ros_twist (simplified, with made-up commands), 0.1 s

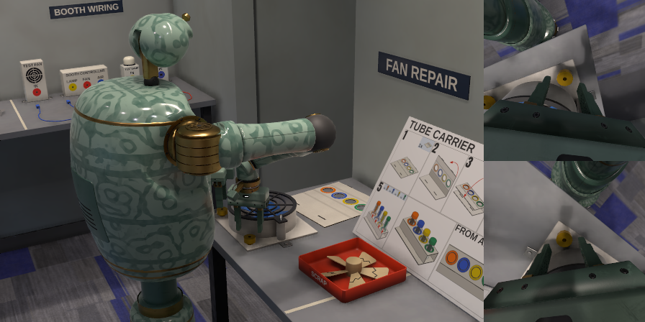R 293 4 63, -1 1 -100, -69 73 1, 53. L 315 216 64, 1 1 -100, 62 78 1, 52. Base. Camera -536 -1469 911, 45 82 -36, 87 -50 -4

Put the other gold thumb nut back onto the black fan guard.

right_twist: {linear: {x: -0.003, y: 0.000, z: -0.095}, angular: {x: 0.00, y: 0.00, z: 0.00}}
right_gripper: {position: 0.053}
left_twist: {linear: {x: 0.003, y: 0.001, z: -0.095}, angular: {x: 0.00, y: 0.00, z: 0.00}}
left_gripper: {position: 0.052}
cmd_vel: {linear: {x: 0.000, y: 0.000}, angular: {z: 0.00}}
